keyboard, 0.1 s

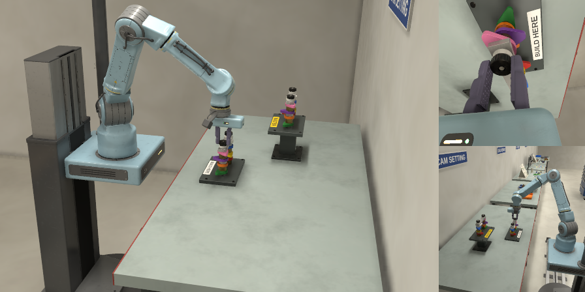R 14 642 1666, 0 100 0, -97 0 24, 24. Base. Camera 783, 1 37 93, 100 -2 0

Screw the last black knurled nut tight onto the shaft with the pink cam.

> d2 w2 e12 x10
